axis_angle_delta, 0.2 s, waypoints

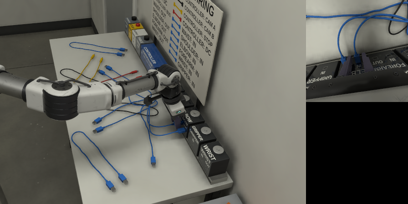R 922 24 854, 22 5 -97, -24 97 0, 30. Base. Camera 711 -867 1696, 10 76 -64, 99 -9 6

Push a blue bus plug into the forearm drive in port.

position: -0.8 -0.3 1.7; rotation: -0.73 -0.36 -0.58 0.3
base: 0.0 0.0 0.0
